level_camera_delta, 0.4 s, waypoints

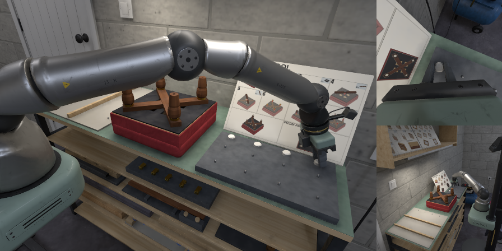R 417 419 517, 40 92 -1, -3 0 -100, 24. Base. Camera 457, 1 51 86, 100 -2 0

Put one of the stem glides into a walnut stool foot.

R499475500500501500476 B500500500
